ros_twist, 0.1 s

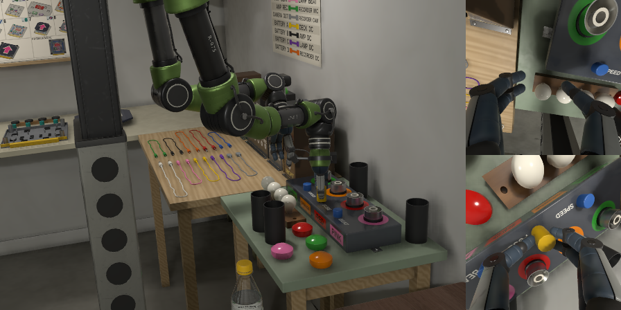R 485 -5 96, 15 31 -94, 39 86 35, 22, tips 0 -21 145, 12 18 146, -12 19 146. L 456 227 128, 0 0 -100, 11 -99 0, 57, tips 0 37 146, 12 -36 146, -12 -36 147. Base. Camera -149 -1471 713, 24 92 -30, 96 -27 -6

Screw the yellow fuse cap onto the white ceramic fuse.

right_twist: {linear: {x: -0.001, y: 0.006, z: -0.001}, angular: {x: 0.00, y: 0.00, z: -2.14}}
right_gripper: {position: 0.007}
right_thumb: {thumb_x: 0.000, thumb_y: 0.000, thumb_z: 0.000}
right_index: {index_x: 0.000, index_y: 0.000, index_z: 0.000}
right_middle: {middle_x: 0.000, middle_y: 0.000, middle_z: 0.000}
left_twist: {linear: {x: 0.000, y: 0.000, z: 0.000}, angular: {x: 0.00, y: 0.00, z: 0.00}}
left_gripper: {position: 0.057}
left_thumb: {thumb_x: 0.000, thumb_y: 0.000, thumb_z: 0.000}
left_index: {index_x: 0.000, index_y: 0.000, index_z: 0.000}
left_middle: {middle_x: 0.000, middle_y: 0.000, middle_z: 0.000}
cmd_vel: {linear: {x: 0.000, y: 0.000}, angular: {z: 0.00}}
